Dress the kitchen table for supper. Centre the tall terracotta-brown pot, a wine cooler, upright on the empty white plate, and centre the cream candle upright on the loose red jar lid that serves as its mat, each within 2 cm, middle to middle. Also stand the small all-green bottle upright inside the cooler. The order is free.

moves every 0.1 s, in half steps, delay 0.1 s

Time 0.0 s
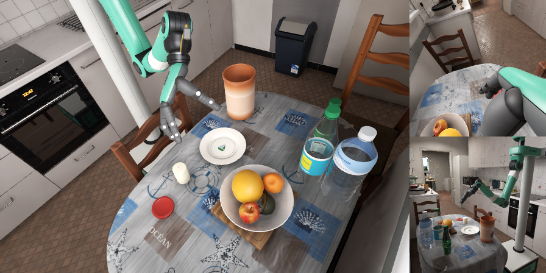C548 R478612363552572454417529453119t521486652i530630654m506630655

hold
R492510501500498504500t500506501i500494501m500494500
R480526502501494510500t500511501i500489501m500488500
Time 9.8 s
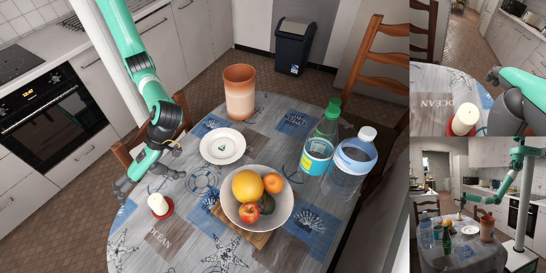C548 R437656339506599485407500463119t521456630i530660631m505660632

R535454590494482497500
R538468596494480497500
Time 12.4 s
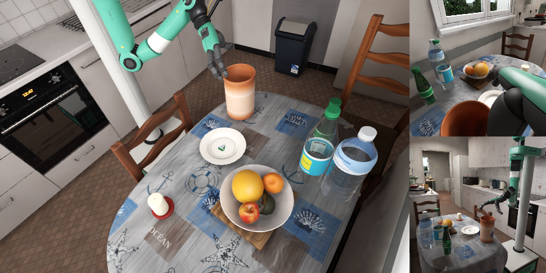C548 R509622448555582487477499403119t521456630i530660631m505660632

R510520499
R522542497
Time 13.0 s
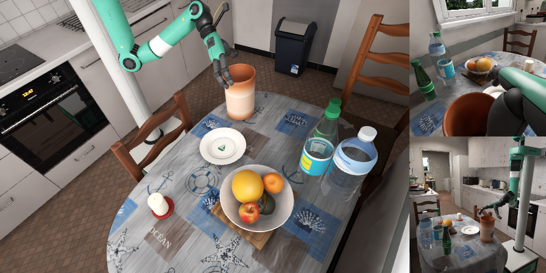C548 R514632447555582487478500403119t521456630i530660631m505660632

R506518499
hold
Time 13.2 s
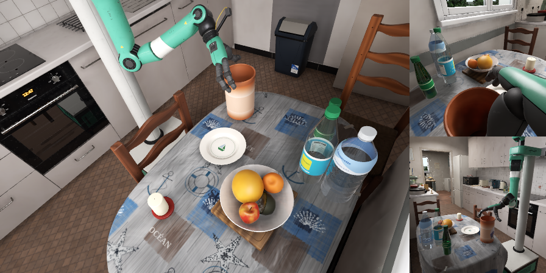C548 R516636447555582487478500403119t521456630i530660631m505660632

hold
hold
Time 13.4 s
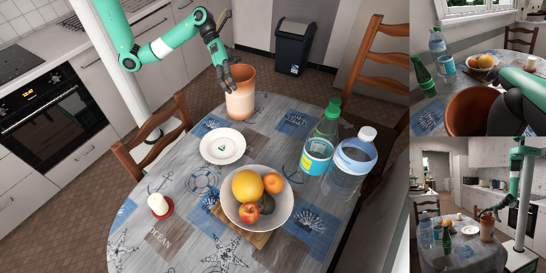C548 R516637447556582487478500403119t521456630i530660631m505660632

Rt501506505i500494506m500494506
Rt501510510i500489511m500489511
Rt500512511i500488511m500488511
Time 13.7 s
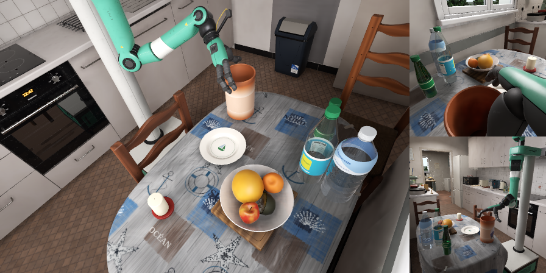C548 R516637447556582487478500403119t521457631i530658632m505659633

Rt500511508i500487510m500487510
Rt500509506i500486510m500487509
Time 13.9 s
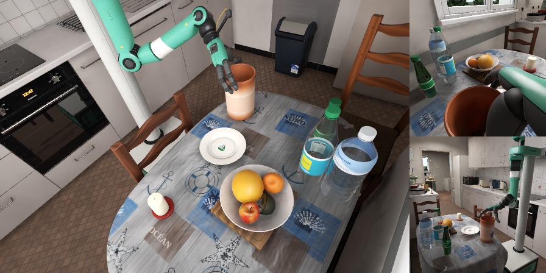C548 R516637447556582487478500403119t522465639i530650640m505651641

Ri500487508m500487508
Rt500504502i500489507m500487507
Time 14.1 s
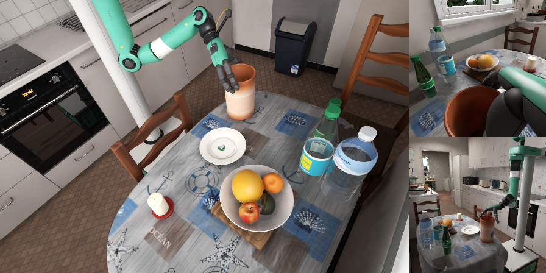C548 R516637447556582487478500403119t522471643i530642646m505643647

Rt500502501i500499499m500488504
Rt500503501m500488502
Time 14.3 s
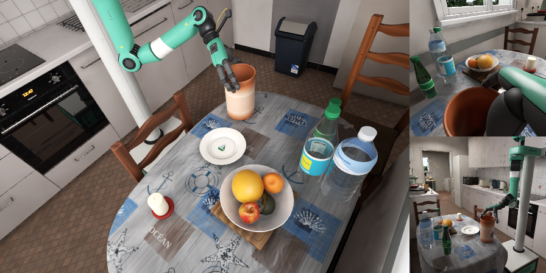C548 R516637446556582487477499403119t522475646i530640649m505634652

Rt500507504m500490501
Rt500509505m500503500
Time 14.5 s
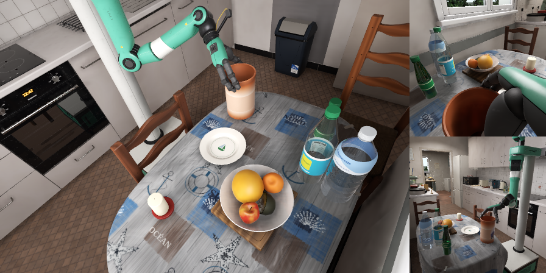C548 R516637446555582487478499403119t522477646i530638648m506629654

Rt500510505i500502499
Rt500505502i500499501m500495501
